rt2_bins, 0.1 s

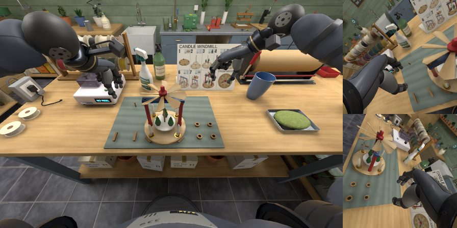R 549 -238 259, 0 -1 -100, 50 87 -1, 45, tips 15 16 125, 24 77 125, 7 77 125, -10 40 66, -21 39 59. L 488 184 264, 0 0 -100, -100 -1 0, 45, tips 15 -16 125, 24 -77 126, 6 -77 126, -10 -40 66, -22 -39 60. Base. Head -3 49. Camera 129 -4 524, 66 -3 -75, -5 -100 0

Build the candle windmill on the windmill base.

0 128 128 128 128 128 128 135 128 128 128 128 128 128 128 128 128 128 128 128 128 128 128 128 132 127 128 128 128 135 128 128 128 128 128 128 128 128 128 128 128 128 128 128 128 128 128 128 128 128
